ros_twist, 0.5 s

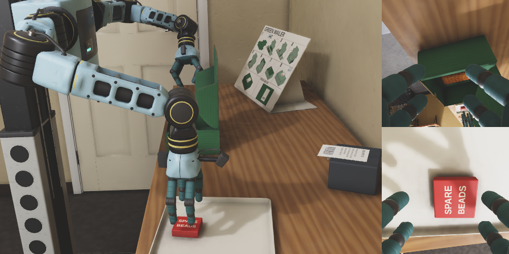R 411 -510 54, 0 1 -100, -16 -99 -1, 73, tips 19 -45 131, 19 45 131, -19 45 131, -19 -44 131. L 397 202 141, 1 -57 -82, 97 -20 15, 40, tips 19 28 131, 19 -28 131, -19 -28 131, -19 28 131. Base. Camera 460 -1335 534, -4 94 -34, 100 2 -5

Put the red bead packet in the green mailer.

right_twist: {linear: {x: 0.000, y: -0.009, z: -0.001}, angular: {x: 0.00, y: 0.00, z: -0.02}}
right_gripper: {position: 0.074}
right_thumb: {thumb_x: 0.000, thumb_y: 0.000, thumb_z: 0.000}
right_index: {index_x: 0.000, index_y: 0.000, index_z: 0.000}
right_middle: {middle_x: 0.000, middle_y: 0.000, middle_z: 0.000}
right_ring: {ring_x: 0.000, ring_y: 0.000, ring_z: 0.000}
left_twist: {linear: {x: 0.000, y: -0.001, z: 0.000}, angular: {x: 0.00, y: 0.00, z: 0.00}}
left_gripper: {position: 0.040}
left_thumb: {thumb_x: 0.000, thumb_y: 0.000, thumb_z: 0.000}
left_index: {index_x: 0.000, index_y: 0.000, index_z: 0.000}
left_middle: {middle_x: 0.000, middle_y: 0.000, middle_z: 0.000}
left_ring: {ring_x: 0.000, ring_y: 0.000, ring_z: 0.000}
cmd_vel: {linear: {x: 0.000, y: 0.000}, angular: {z: 0.000}}
